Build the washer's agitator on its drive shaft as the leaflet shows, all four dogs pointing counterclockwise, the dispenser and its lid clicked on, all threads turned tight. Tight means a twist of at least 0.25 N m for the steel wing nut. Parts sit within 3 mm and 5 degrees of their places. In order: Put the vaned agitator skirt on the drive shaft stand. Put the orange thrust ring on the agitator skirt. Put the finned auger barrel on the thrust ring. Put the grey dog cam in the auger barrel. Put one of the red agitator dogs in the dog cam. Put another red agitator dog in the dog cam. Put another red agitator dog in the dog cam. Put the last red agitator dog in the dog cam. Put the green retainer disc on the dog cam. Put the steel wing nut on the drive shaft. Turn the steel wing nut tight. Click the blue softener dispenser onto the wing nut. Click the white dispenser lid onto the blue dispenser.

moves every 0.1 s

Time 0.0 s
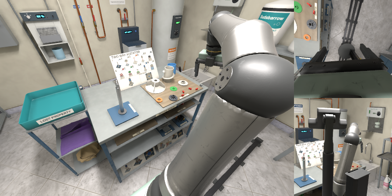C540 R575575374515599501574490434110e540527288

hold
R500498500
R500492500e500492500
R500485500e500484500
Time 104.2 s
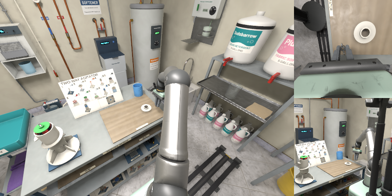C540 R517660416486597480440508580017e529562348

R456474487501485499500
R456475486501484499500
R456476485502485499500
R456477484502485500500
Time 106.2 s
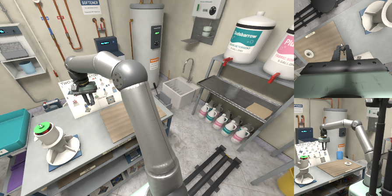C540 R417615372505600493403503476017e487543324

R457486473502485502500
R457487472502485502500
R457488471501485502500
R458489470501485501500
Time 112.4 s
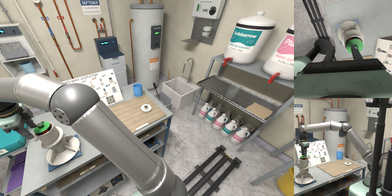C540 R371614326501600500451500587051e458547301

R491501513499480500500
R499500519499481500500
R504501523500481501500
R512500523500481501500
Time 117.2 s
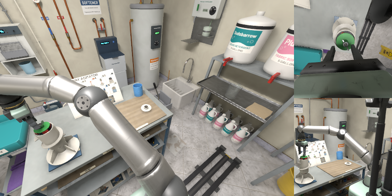C540 R367615337500600501574500433052e455563320

R513508501499500500500
R508506500
hold
R500500499500500500500
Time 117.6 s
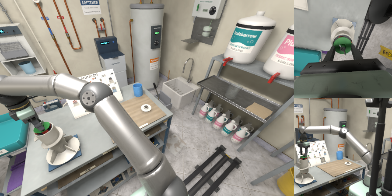C540 R370617338500600500574500433052e459560322

hold
R500500500500500500460
R500500500500500500460
R500500500500500500462
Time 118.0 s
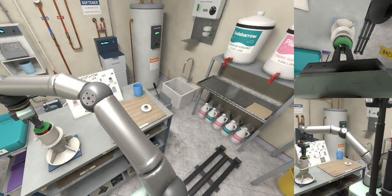C540 R370617338500600500574500433016e460560322

hold
R500500500500504500500
R500500500500524500500
R500500500500546500500e499497495
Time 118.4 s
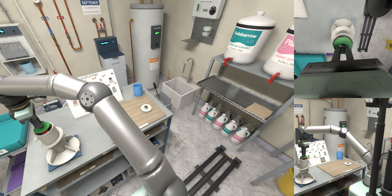C540 R370617338500600500554500416016e459560322

R500500500500555500500
R500500500500556500500
R500500500500556500500
R500500500500556500500
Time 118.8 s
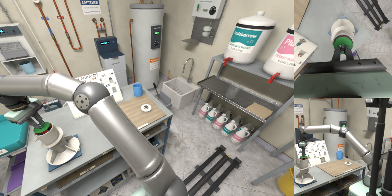C540 R370617338500600500481500402016e458557318

R501500500500556500500
R501500500500556500500e498496493
R501500500500556500500
R501500500500556500500
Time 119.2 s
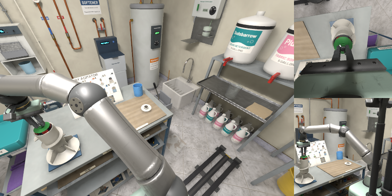C540 R370617338500600500408500460016e458555314

R501500500500557500500
R501500500500555500500
R501500500500544500500
R500499500500533500500
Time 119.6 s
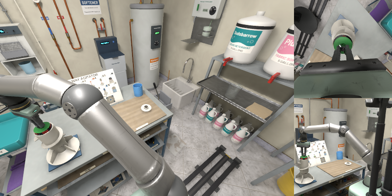C540 R370617338500600500404500527016e456554310

R500499500500528500500e499500499
R500499500500527500500
R501499500500528500500
R500499500500528500500
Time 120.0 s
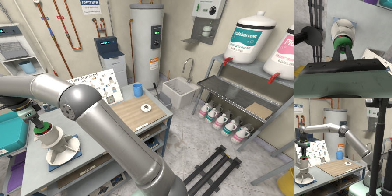C540 R370617338500600500427500568016e456553308

R500499500500528500500
R501499500500526500500
R501499500500517500500
hold
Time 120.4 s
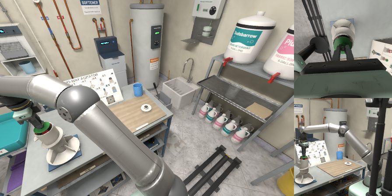C540 R370617338500600500449500586016e455553307

hold
R501499500500501500529
hold
R500500500500501500500
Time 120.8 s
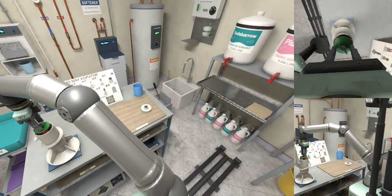C540 R370617338500600500450500586046e455553306

hold
R500500500
hold
hold
hold
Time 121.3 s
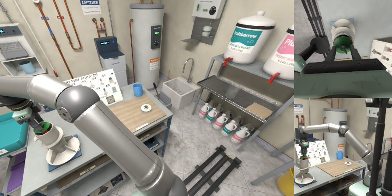C540 R370617338500600500450500587045e455553306

R501485502500502500500
R504470506500504501500
R515472520499509503500
R525482535498513504500
